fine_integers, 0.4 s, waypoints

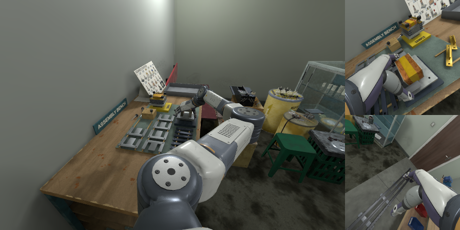R 625 2 275, 0 0 -100, 100 0 0, 96, tips 15 -12 123, 21 106 124, 4 106 125, -13 107 122, -28 104 102. L 246 860 79, 7 23 -97, 89 -46 -4, 96, tips 16 10 123, 24 -128 112, 4 -109 127, -13 -106 122, -34 -113 96. Base. Head 83 31. Camera 61 90 558, 10 85 -52, 99 -12 0
62479,151,27522,-22206,-22215,7,9600,1494,-1204,12306,2112,10565,12424,395,10633,12532,-1255,10668,12163,-2814,10436,10223,24622,85975,7944,-25363,-15349,-2786,9600,1551,980,12264,2415,-12770,11247,366,-10923,12682,-1266,-10606,12222,-3424,-11295,9624,0,0,0,14496,5490

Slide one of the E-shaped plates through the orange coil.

62456,104,27535,-22207,-22215,5,9600,1492,-1200,12307,2112,10562,12425,393,10631,12533,-1256,10666,12164,-2815,10434,10224,25287,87956,8042,-25355,-15339,-2819,9600,1493,258,12421,2340,-12753,11231,379,-10567,12754,-1205,-10248,12306,-3473,-11461,9447,15,-5,0,14491,5491
